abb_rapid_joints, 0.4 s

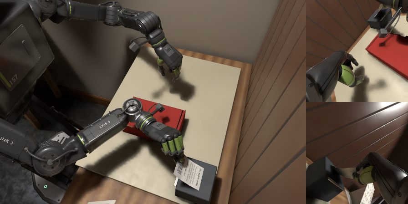R joints 50 0 -67 67 -46 -85 64, 654 -55 160, 61 -58 -54, 68 2 74, 0, tips 15 38 124, 17 50 125, 6 44 63, -10 42 56, -22 41 51. L joints 36 49 -27 110 51 -79 17, 510 264 149, 1 0 -100, -95 30 -1, 21, tips 15 -21 124, 16 -72 125, 7 -44 75, -10 -40 66, -21 -39 60. Torso joints 436. Base. Camera 710 -359 895, -23 53 -81, 93 36 -3
T_ROB_R: MoveAbsJ [50.4,-0.2,-66.5,67.5,-45.5,-85.0,63.9], vmax, fine, tool0;
T_ROB_R: g_MoveTo 0.0;
T_ROB_R: Set_thumb [15.1,38.4,123.5];
T_ROB_R: Set_index [17.1,49.6,124.8];
T_ROB_R: Set_middle [6.5,44.5,62.9];
T_ROB_R: Set_ring [-9.6,41.5,56.3];
T_ROB_R: Set_little [-21.7,41.4,51.2];
T_ROB_L: MoveAbsJ [36.2,48.7,-26.5,109.8,51.3,-79.2,17.0], vmax, fine, tool0;
T_ROB_L: g_MoveTo 21.3;
T_ROB_L: Set_thumb [15.3,-21.4,124.2];
T_ROB_L: Set_index [15.5,-72.0,125.0];
T_ROB_L: Set_middle [6.6,-43.6,74.7];
T_ROB_L: Set_ring [-9.6,-40.1,66.4];
T_ROB_L: Set_little [-21.4,-39.1,59.8];
Set_torso [435.5];
Set_base [0.0,0.0,0.0];

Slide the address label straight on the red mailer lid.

T_ROB_R: MoveAbsJ [51.5,5.2,-66.5,84.5,-40.8,-85.9,54.7], vmax, fine, tool0;
T_ROB_R: g_MoveTo 0.4;
T_ROB_R: Set_thumb [16.2,43.3,122.4];
T_ROB_R: Set_index [17.9,44.4,122.8];
T_ROB_R: Set_middle [6.5,44.5,62.7];
T_ROB_R: Set_ring [-10.6,43.3,56.5];
T_ROB_R: Set_little [-21.5,41.7,50.9];
T_ROB_L: MoveAbsJ [36.1,48.7,-26.6,109.8,51.3,-79.1,17.0], vmax, fine, tool0;
T_ROB_L: g_MoveTo 21.4;
T_ROB_L: Set_thumb [15.4,-21.3,124.2];
T_ROB_L: Set_middle [6.6,-43.5,74.7];
T_ROB_L: Set_ring [-9.6,-40.1,66.5];
T_ROB_L: Set_little [-21.1,-38.9,59.6];
Set_torso [436.4];
Set_base [0.0,0.2,0.0];
